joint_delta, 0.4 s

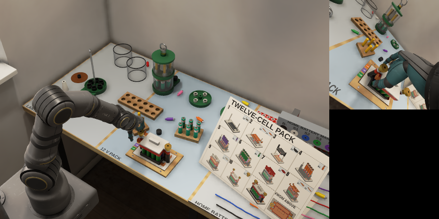R joints 59 13 47 132 -4 3 -12, 454 -54 931, 0 0 -100, 100 0 0, 36, tips 12 7 104, 14 75 105, 5 36 62. Torso joints 566. Base. Camera -319 -709 2029, 60 40 -69, 56 -83 0

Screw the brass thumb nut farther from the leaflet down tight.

R690507650532506500449498t500500500i499495500m500500499 B500500500
